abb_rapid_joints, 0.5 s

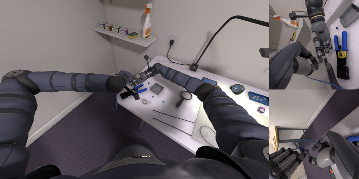R joints 62 30 -74 67 136 -67 36, 526 -6 875, -69 73 1, 54 52 -66, 8, tips 15 30 124, 15 62 125, 6 44 74, -10 40 66, -21 39 59. L joints 85 26 -96 121 29 -81 58, 515 15 893, 38 23 -89, -78 61 -17, 0, tips 15 -39 125, 17 -52 126, 6 -44 64, -10 -43 57, -22 -42 52. Torso joints 614. Base. Head -6 52. Camera 126 -7 1319, 62 -6 -78, -10 -100 0
T_ROB_R: MoveAbsJ [62.5,29.7,-74.3,67.0,135.8,-67.0,36.4], vmax, fine, tool0;
T_ROB_R: g_MoveTo 7.7;
T_ROB_R: Set_thumb [15.4,30.4,124.2];
T_ROB_R: Set_index [15.3,62.3,125.5];
T_ROB_R: Set_middle [6.3,43.7,73.9];
T_ROB_R: Set_ring [-10.3,40.1,65.5];
T_ROB_R: Set_little [-21.2,39.1,59.3];
T_ROB_L: MoveAbsJ [85.0,26.3,-96.2,120.6,29.2,-80.6,57.6], vmax, fine, tool0;
T_ROB_L: g_MoveTo 0.0;
T_ROB_L: Set_thumb [14.9,-39.5,124.5];
T_ROB_L: Set_index [16.5,-52.3,125.9];
T_ROB_L: Set_middle [6.5,-44.1,64.4];
T_ROB_L: Set_ring [-9.7,-42.6,57.3];
T_ROB_L: Set_little [-21.6,-41.7,51.6];
Set_torso [614.3];
Set_base [0.0,0.0,0.0];
Set_head [-5.6,51.7];

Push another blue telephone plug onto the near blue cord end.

T_ROB_R: MoveAbsJ [63.2,30.5,-75.7,71.0,134.1,-64.6,41.2], vmax, fine, tool0;
T_ROB_R: g_MoveTo 3.6;
T_ROB_R: Set_thumb [14.9,32.5,123.7];
T_ROB_R: Set_index [15.3,59.3,125.4];
T_ROB_R: Set_middle [6.1,43.8,73.6];
T_ROB_R: Set_ring [-9.8,40.1,66.5];
T_ROB_R: Set_little [-20.6,39.0,59.8];
T_ROB_L: Set_thumb [15.8,-47.2,122.2];
T_ROB_L: Set_index [17.8,-44.2,123.6];
T_ROB_L: Set_middle [6.4,-44.1,64.4];
T_ROB_L: Set_ring [-9.8,-42.6,57.4];
T_ROB_L: Set_little [-21.3,-41.7,51.6];
Set_base [0.1,0.0,0.0];
